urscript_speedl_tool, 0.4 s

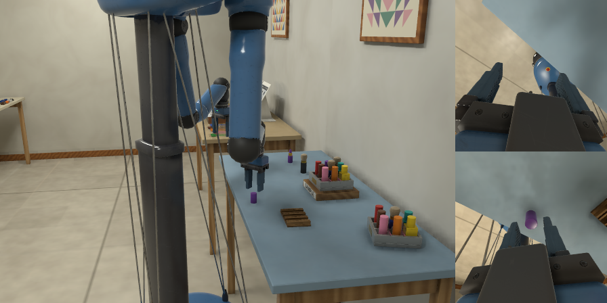R 94 562 1493, 0 100 0, 78 0 -63, 42. L -33 463 1970, 0 100 0, 62 0 -79, 94. Base. Camera 625, 0 27 96, 100 1 0

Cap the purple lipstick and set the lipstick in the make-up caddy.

speedl(in_tool([0.000, -0.001, 0.023, 0.00, 0.00, 0.00]), a=5) # right
rq_move(142) # right
speedl(in_tool([0.000, 0.000, 0.000, 0.00, 0.00, 0.00]), a=5) # left
rq_move(0) # left
set_base([0.000, 0.000, 0.000])
